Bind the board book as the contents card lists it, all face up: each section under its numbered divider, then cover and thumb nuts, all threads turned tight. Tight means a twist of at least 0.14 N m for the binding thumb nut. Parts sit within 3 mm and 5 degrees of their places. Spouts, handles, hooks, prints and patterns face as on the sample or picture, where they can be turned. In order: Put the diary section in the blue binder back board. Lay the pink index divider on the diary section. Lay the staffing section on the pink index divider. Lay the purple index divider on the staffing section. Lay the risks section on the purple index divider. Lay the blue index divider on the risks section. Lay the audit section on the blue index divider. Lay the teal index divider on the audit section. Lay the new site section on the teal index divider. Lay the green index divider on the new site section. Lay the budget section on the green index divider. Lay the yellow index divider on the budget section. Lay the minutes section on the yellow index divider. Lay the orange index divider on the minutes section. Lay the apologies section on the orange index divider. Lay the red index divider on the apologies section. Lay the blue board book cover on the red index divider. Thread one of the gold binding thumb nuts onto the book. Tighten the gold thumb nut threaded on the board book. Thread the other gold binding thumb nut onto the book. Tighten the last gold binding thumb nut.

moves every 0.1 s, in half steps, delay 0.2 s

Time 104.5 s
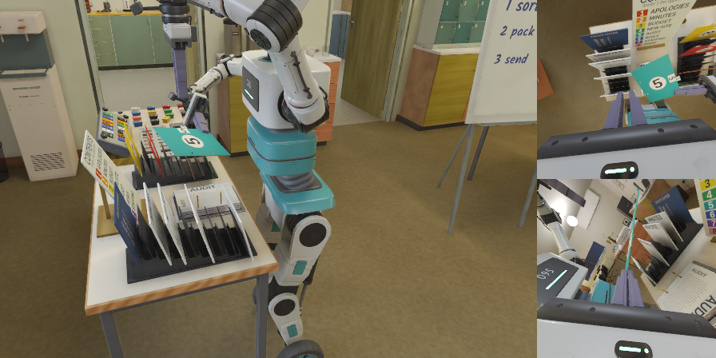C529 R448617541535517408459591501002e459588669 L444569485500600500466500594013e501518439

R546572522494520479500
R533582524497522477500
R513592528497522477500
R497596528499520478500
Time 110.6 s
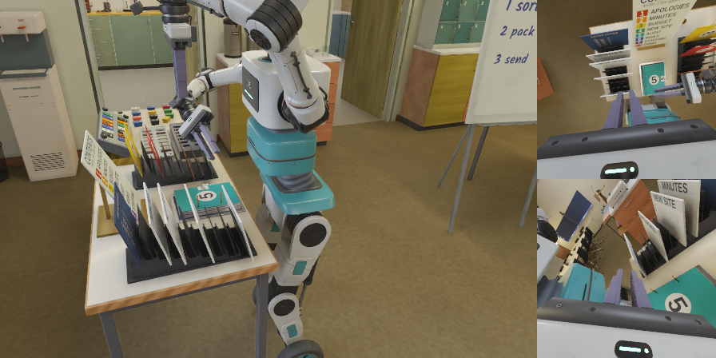C529 R458629524550544425436576502019e436600649 L444569485500600499466500594013e501518439

R448488433507478527500
R448488433507478527500
R450490433509478527500
R449494435509478529500
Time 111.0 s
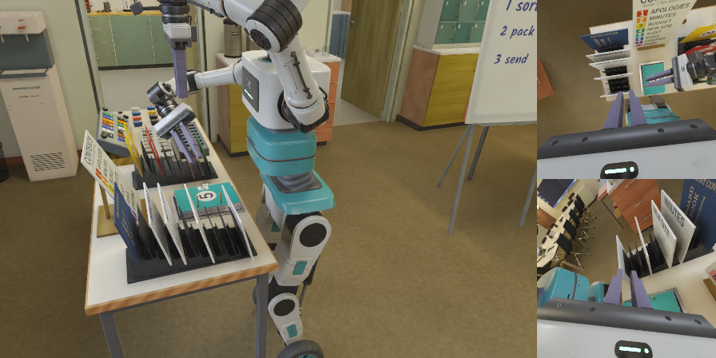C529 R444626507552560439421560492019e421597625 L444569485500600499466500594013e501518439

R449496435509478529500
R449500437509478529500
R449504437509480529500
R454508444507482527500
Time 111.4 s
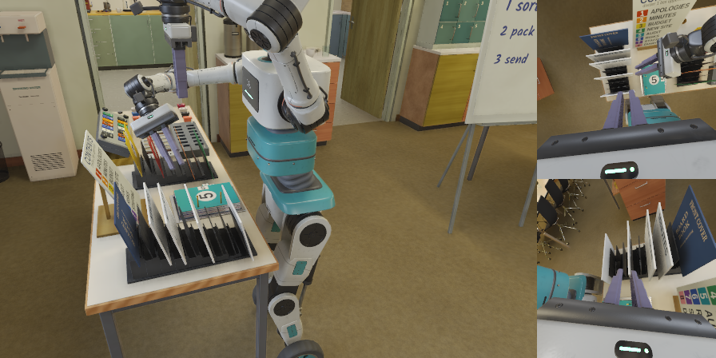C529 R434625494548573452413545482019e415588600 L444569485500600499466500594013e501518439

R460512451505482523500
R470520464504486519500
R485528478503492512500
R495540489501498506500
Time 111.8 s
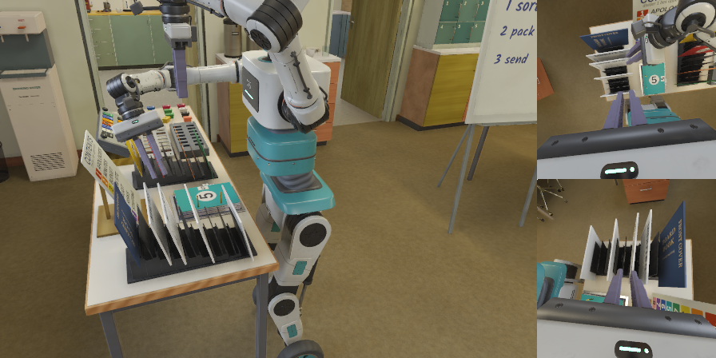C529 R424627481539585465409528469019e417581579 L444569485500600499466500594013e501518439

R506552499500500504500
R510548503500500502500
R507534505
R506520503
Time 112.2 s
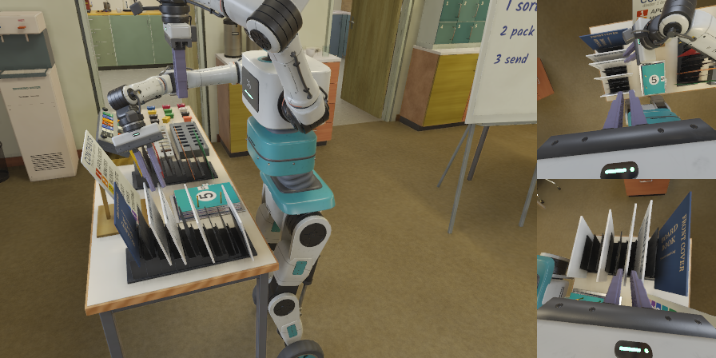C529 R424636479535587467409524466019e418583574 L444569485500600500466500594013e501518439

R502508500
hold
hold
hold
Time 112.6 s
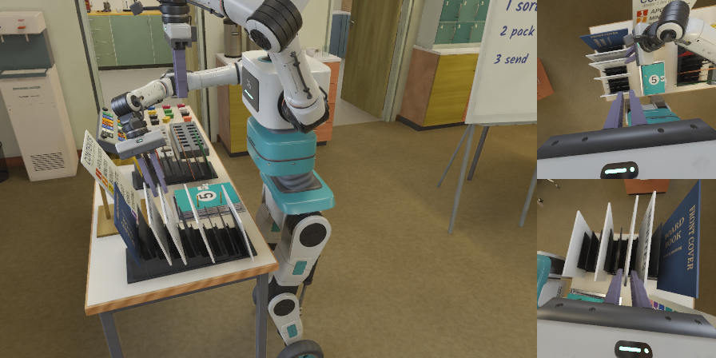C529 R424640480535587467409524467019e418585575 L444569485500600500466500594013e501518439

R500500500500500500482
hold
hold
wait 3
R496492500
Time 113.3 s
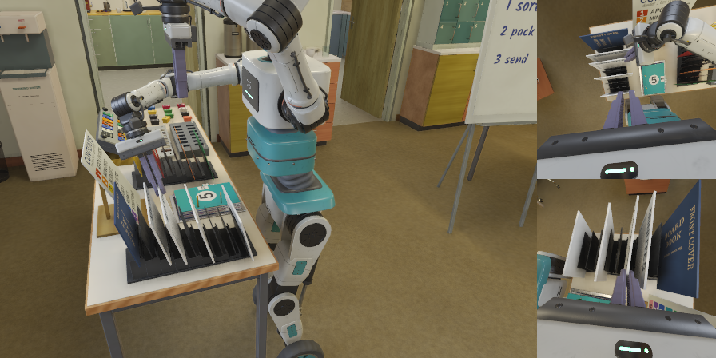C529 R424640480535587467409524466005e418585575 L444569485500600500466500594013e501518439

R494478497
R490460497
R488446499498502498500
R486442502493504491500
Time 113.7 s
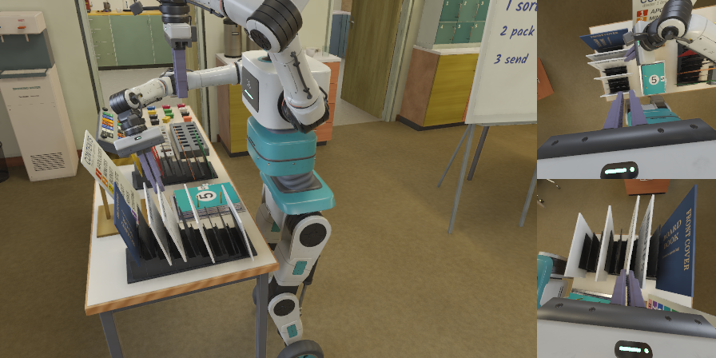C529 R424637479536587467409524466004e418584575 L444569485500600500466500594013e501518439

R480448512488506484500
R476454519483508478500
R471458527479510473500
R466462534479514471500
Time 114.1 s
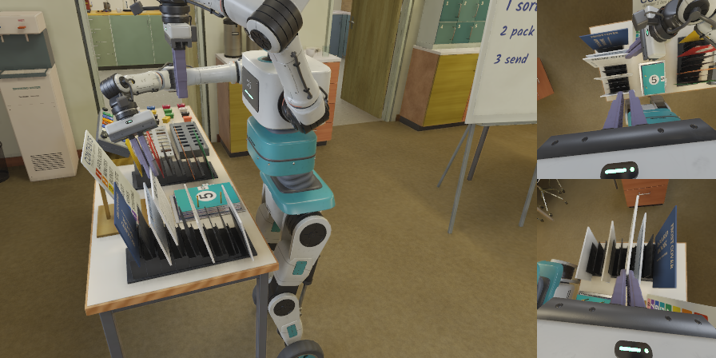C529 R420625481541582460410530468004e417581577 L444569485500600500466500594013e501518439

R462468544483516472500
R464476550485518472500
R467484554487522472500
R479488560489524473500
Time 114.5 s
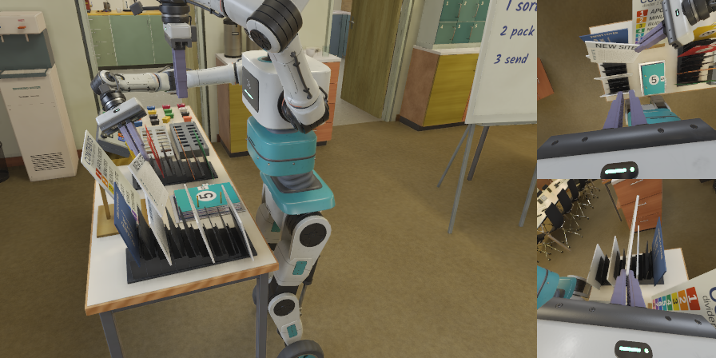C529 R412617489551564443415544473004e415587589 L444569485500600500466500594013e501518439

R499490562489522473500e513534596
R523492561489522473500
R547494558491522473500
R566496558491520471500
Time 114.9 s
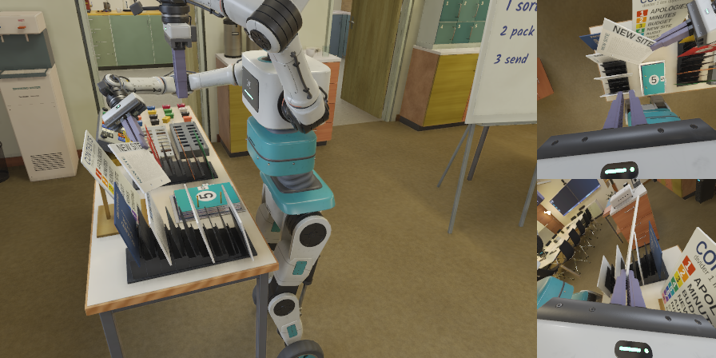C529 R409614503551547428422560483004e416594609 L444569485500600500466500594013e501518439

R578494558489518471500
R582496556489516473500
R582496554491516473500
R580498554491516473500
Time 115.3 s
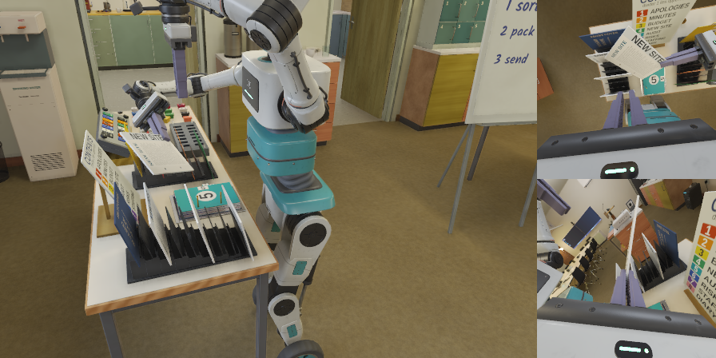C529 R424613516546531417434574491004e427603634 L444569485500600500466500594013e501519439

R578502554491516475500
R574508551491516475500
R569514549491516475500
R565526548493518475500
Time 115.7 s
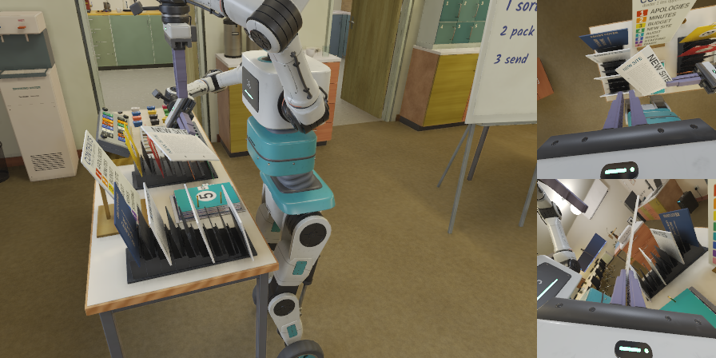C529 R439613526540518410447585493004e444603655 L444569485500600500466500594013e501519439

R561538544495518477500
R556550541495518477500
R548560538495518477500
R540572535497520477500
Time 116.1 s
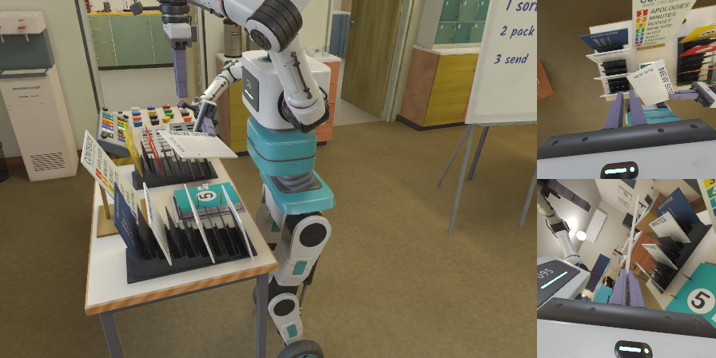C529 R455620538526505404465593495004e462595669 L444569485500600500466500594013e501519439

R532582534497522477500
R520590533499524478500e522528501
R506598531501526478500e523540497
R495594526502522480500
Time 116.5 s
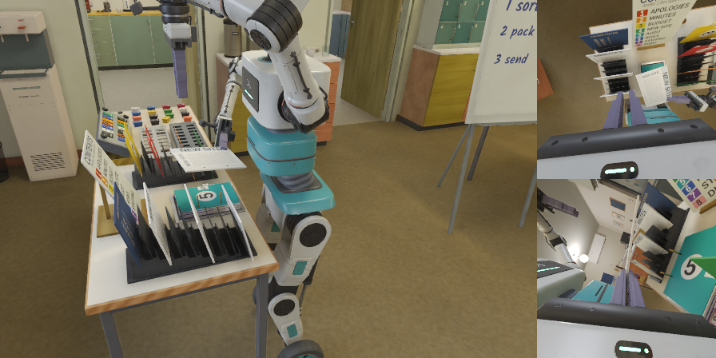C529 R463637546509498400482598497004e469593672 L444569485500600500466500594013e501518439

R490580517502518484500
R491560511501514490500
R495540505503508494500
R496520502
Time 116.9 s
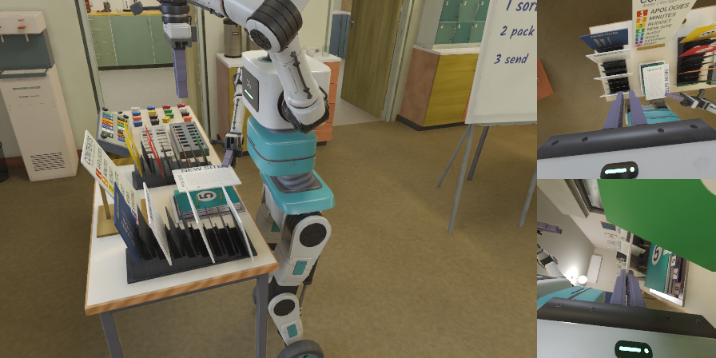C529 R462656551492499400496600499004e475603671 L444569485500600500466500594013e501518439

R498508500
hold
hold
hold
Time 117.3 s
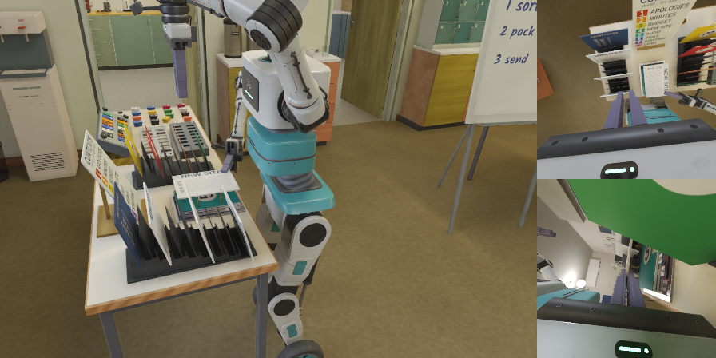C529 R461660551490500401497600500004e476606670 L444569485500600500466500594013e501518439

R500500500498500500500
R500502500496500498500
R500504500
R500504500
R500506500
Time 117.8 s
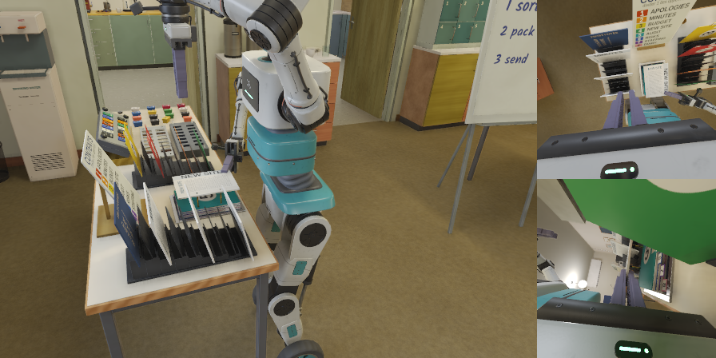C529 R461660551490499401498600499004e476607670 L444569485500600500466500594013e501518439

R500508500
R500508500
R500510500
R500510498504500500500
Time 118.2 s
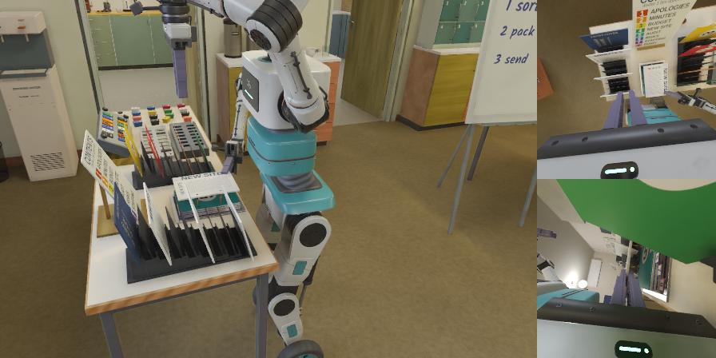C529 R461662551490498401498600499004e477608669 L444569485500600500466500594013e501518439

R500510498506500503500
R500512500509500505500
R500514500511500505500
R500514500510500503500
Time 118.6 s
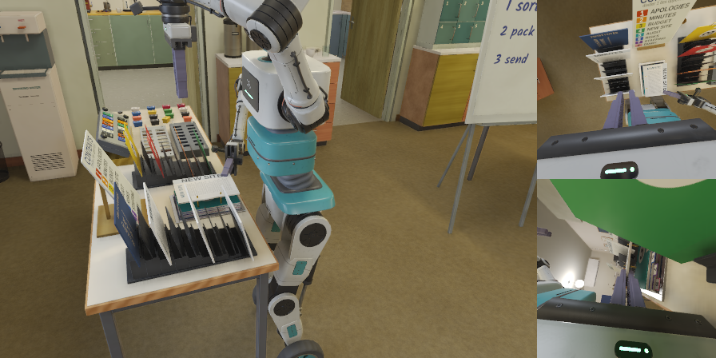C529 R461665551490502401497600502004e477609669 L444569485500600500466500594013e501518439

R500512500510500503500
R500508498508500503500
R500506498504500502500
hold
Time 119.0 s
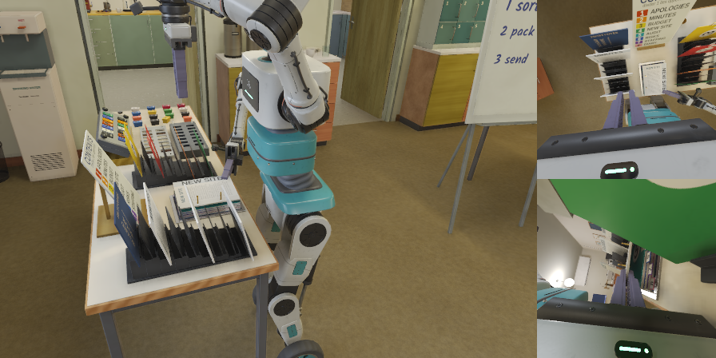C529 R461667551490510401494599510004e477607670 L444569485500600500466500594013e501518439

hold
hold
R500500500502500500514
hold
hold
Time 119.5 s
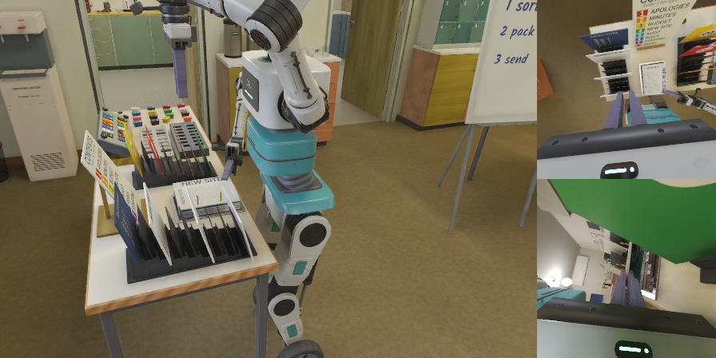C529 R461668551489511401493599512004e477607670 L444569485500600500466500594013e501518439

hold
hold
hold
R499500508
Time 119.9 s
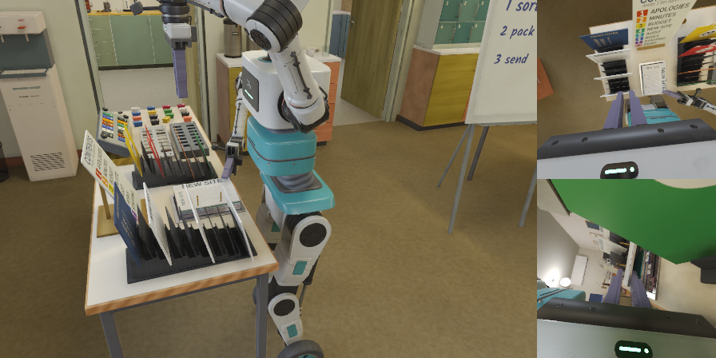C529 R461668551490512401493599512018e477607670 L444569485500600500466500594013e501518439

R497502522
R496502534
R493500539
R496494532500496502500
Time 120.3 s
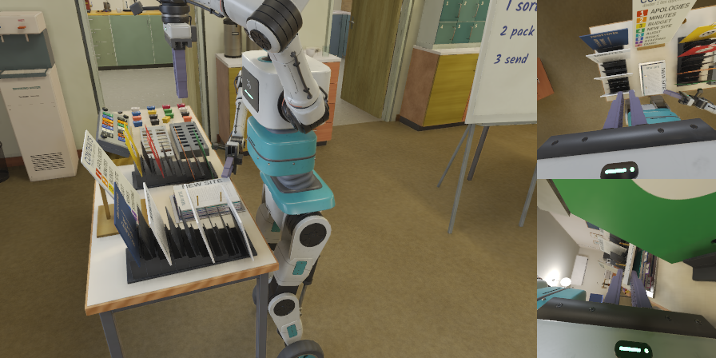C529 R461668553490511401493599512018e477605670 L444569485500600500466500594013e501518439

R506486517500490504500
R516474498501484508500
R525460477505476513500
R530450467504468517500
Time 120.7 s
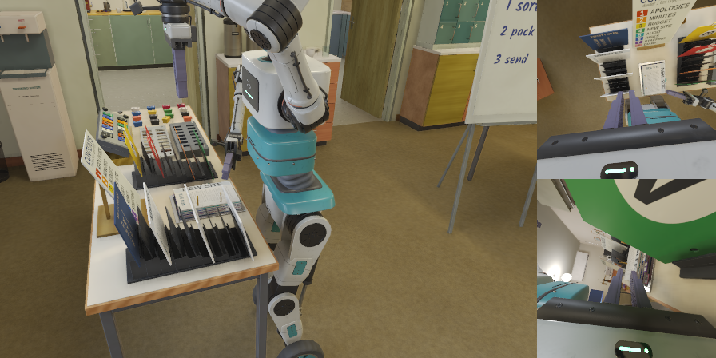C529 R462666560494512401490599512018e474600672 L444569485500600500466500594013e501518439

R530446465504466517500
R526444467504466517500
R520442470506468519500
R511440475506468519500
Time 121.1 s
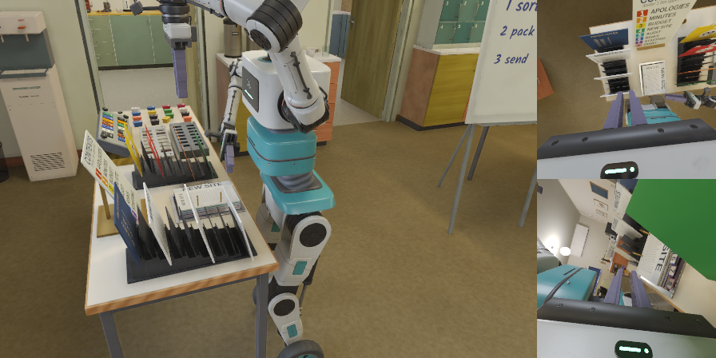C529 R467656553513515402477597512018e470594672 L444569485500600500466500594013e501518439

R504438484506468519500
R495440493508468519500
R486446502508470519500
R474454513510472519500
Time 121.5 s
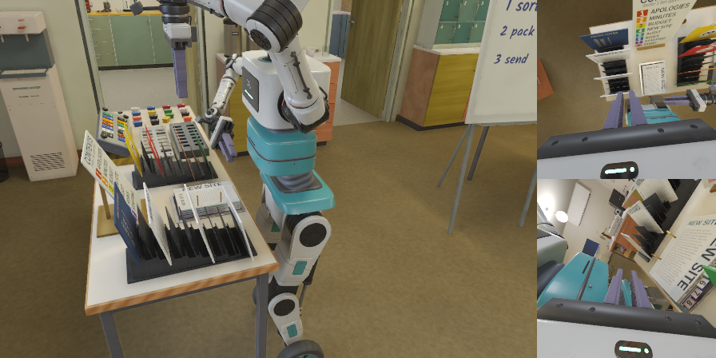C529 R470641548537524410459591508018e465589672 L444569485500600500466500594013e501518439

R465464524510472521500
R456474535509472523500
R449482542509474523500
R442490549509474525500
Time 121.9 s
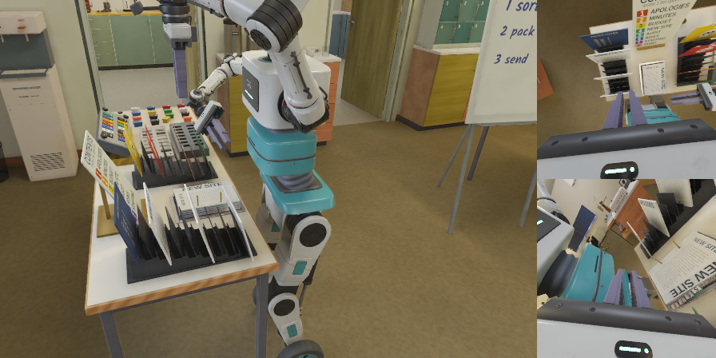C529 R463632552550539423442582503018e461588670 L444569485500600500466500594013e501518439

R439496555509474525500
R438502561511476526500
R438504563511476526500
R440506567511474526500
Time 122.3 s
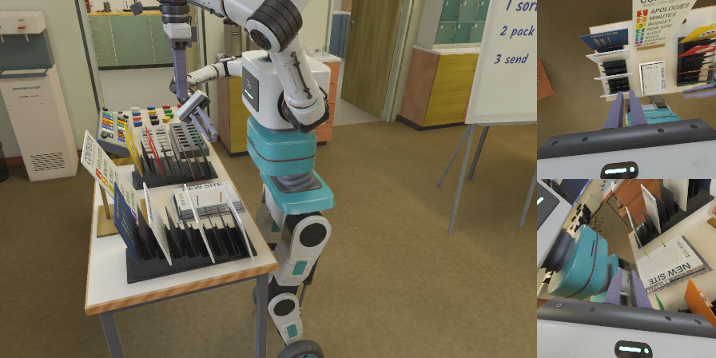C529 R450630564555555437428569497018e457590668 L444569485500600500466500594013e501518439

R443508572511474527500
R447510576511476527500
R452512581511476527500
R459516586513476528500
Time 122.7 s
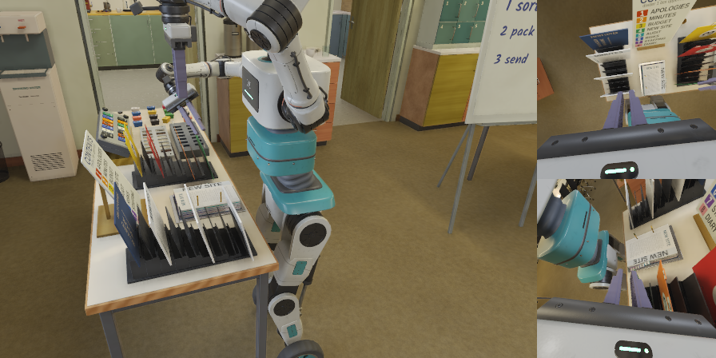C529 R436631579552570452416553487018e453591666 L444569485500600500466500594013e501518439

R463516590513478528500
R467516589511478527500
R472520583511478526500
R479526570510482521500
